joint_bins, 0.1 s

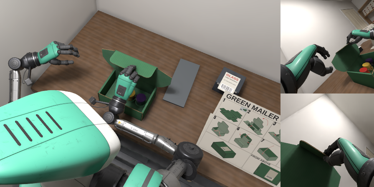R joints 62 20 -93 107 -61 -90 93, 511 52 238, 98 1 -18, 18 1 98, 0, tips 15 37 124, 23 49 125, 6 49 125, -10 43 55, -22 42 51. L joints 1 18 37 118 102 -71 -56, 445 298 231, 60 -57 -56, -40 39 -83, 37, tips 15 -21 124, 24 -73 125, 6 -72 125, -10 -40 66, -22 -39 60. Torso joints 270. Base. Camera -80 -234 1124, 48 20 -85, 45 -89 5

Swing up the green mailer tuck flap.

127 128 127 127 127 128 129 0 128 118 132 129 132 130 128 133 131 128 128 128 128 128 128 128 128 128 128 128 128 128 98 128 128 128 128 128 128 128 128 128 128 128 128 128 128 128 128 128 128 128
